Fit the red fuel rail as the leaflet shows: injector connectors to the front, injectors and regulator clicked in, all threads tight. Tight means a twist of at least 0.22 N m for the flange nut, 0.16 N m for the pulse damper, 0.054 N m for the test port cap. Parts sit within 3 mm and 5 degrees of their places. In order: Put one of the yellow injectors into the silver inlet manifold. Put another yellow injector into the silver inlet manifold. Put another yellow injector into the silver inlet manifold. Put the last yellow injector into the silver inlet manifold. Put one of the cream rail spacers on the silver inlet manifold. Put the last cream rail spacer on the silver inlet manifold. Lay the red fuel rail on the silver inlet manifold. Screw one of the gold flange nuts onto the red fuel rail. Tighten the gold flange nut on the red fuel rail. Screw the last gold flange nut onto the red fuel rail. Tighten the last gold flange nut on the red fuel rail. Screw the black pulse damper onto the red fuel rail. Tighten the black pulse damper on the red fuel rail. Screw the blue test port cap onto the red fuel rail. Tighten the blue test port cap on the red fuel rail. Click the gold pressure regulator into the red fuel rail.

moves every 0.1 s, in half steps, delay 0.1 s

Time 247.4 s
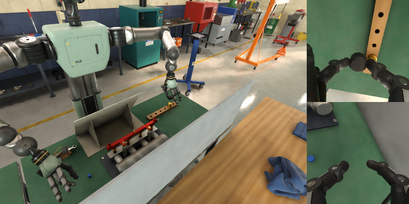C538 R422675327572566477521448417030t500475644i523602629m500523646r477601631e307586361 L536667473508599492432511573026t500523645i523416643m500480646r477423645e521577548

L450484408502498501500e531478397
L448490407e524482397
L446494406499498502500e516476391
L448496407e506472384
L450500408500498500500
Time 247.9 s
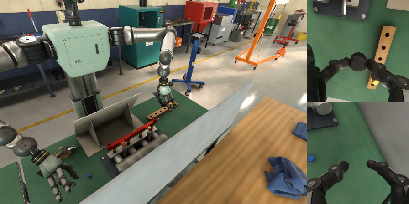C538 R422675326572566477521448417030t500475644i523602629m500523646r477601631e307586361 L522664447507600493431510571026t500523645i523416643m500480646r477423645e528572520

L453504418
L457506426500498500500
L469508444
L478506462
L488502482
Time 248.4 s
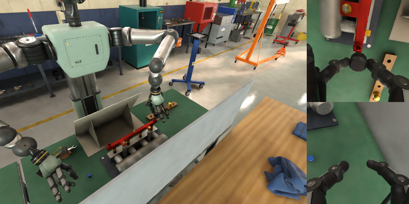C538 R422675326572566477521448417030t500475644i523602629m500523646r477601631e307586361 L510666424508600495429509570026t500523645i523416643m500480646r477423645e526570494

hold
hold
hold
hold
hold
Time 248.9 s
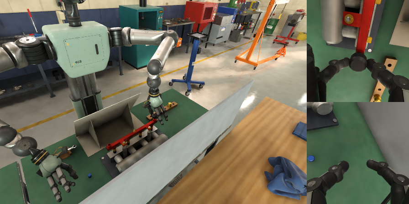C538 R422675326572566477521448417030t500475644i523602629m500523646r477601631e307586361 L508666422508600494429509570026t500523645i523416643m500480646r477423645e526571491

hold
L502498504
hold
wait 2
L501506506
L500512507
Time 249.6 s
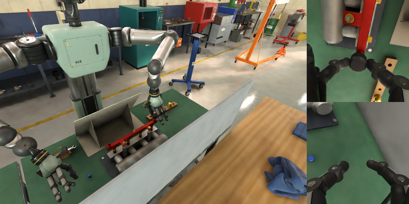C538 R422675326572566477521448417030t500475644i523602629m500523646r477601631e307586361 L509666422507600494429509570026t500523645i523416643m500480646r477423645e526571491

L499514504
L500512503
L500510503
L499508504
L499506504
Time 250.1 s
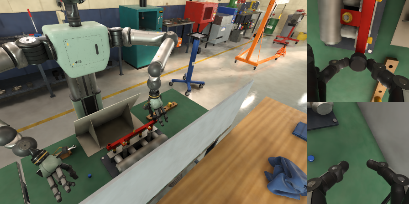C538 R422675326572566477521448417030t500475644i523602629m500523646r477601631e307586361 L509670422507600494429509570026t500523645i523416643m500480646r477423645e526573491

L500504503
hold
L500504503
hold
hold
L500504503501542498500e500492500
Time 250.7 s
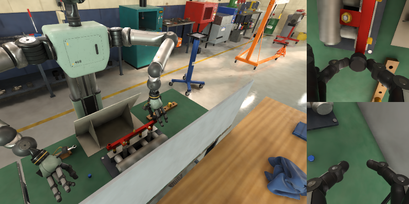C538 R422675326572566477521448417030t500475644i523602629m500523646r477601631e307586361 L509670422508600494429510570026t500523644i523416643m500479646r477423645e526573491

L501504506501584498500
L502504504500598500500
L502504504500602500500e502490514
L502504504500604500500
L500504503500602500500
